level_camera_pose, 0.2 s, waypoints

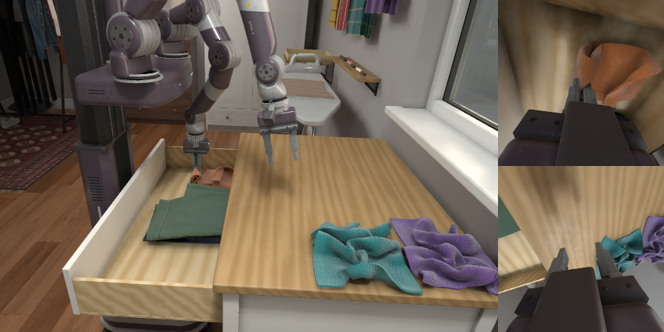R 101 365 826, 21 98 -6, 98 -21 -5, 54. L -189 619 1258, 1 100 0, 100 -1 -4, 9. Base. Camera 680, 1 43 90, 100 -3 0
R525591456521598494598479495054 L453655565501600500600499496009 B500500500

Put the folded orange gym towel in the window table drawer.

R525591457 L448658565500600500600500496005
